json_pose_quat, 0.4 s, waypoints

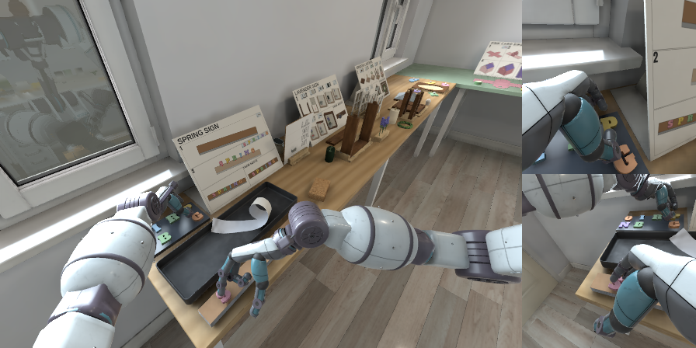R 517 125 54, -34 60 -72, 92 36 -13, 55, tips 21 6 153, 22 108 155, 8 55 93. L 927 102 29, 3 -57 -82, -100 -7 1, 25, tips 24 -27 133, 25 -89 136, 9 -54 93. Base. Camera 252 227 633, 66 -46 -60, -59 -81 -3
{"right": {"position": [0.517, 0.125, 0.054], "rotation": [0.337, -0.545, -0.752, -0.156], "gripper": 0.055, "thumb": [0.021, 0.006, 0.153], "index": [0.022, 0.108, 0.155], "middle": [0.008, 0.055, 0.093]}, "left": {"position": [0.927, 0.102, 0.029], "rotation": [0.209, 0.700, -0.648, 0.216], "gripper": 0.025, "thumb": [0.024, -0.027, 0.133], "index": [0.025, -0.089, 0.136], "middle": [0.009, -0.054, 0.093]}, "base": [0.000, 0.000, 0.000]}

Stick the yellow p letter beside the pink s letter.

{"right": {"position": [0.517, 0.125, 0.049], "rotation": [0.340, -0.548, -0.750, -0.147], "gripper": 0.057, "index": [0.019, 0.112, 0.154], "middle": [0.009, 0.055, 0.094]}, "left": {"position": [0.928, 0.101, 0.012], "middle": [0.009, -0.054, 0.092]}}
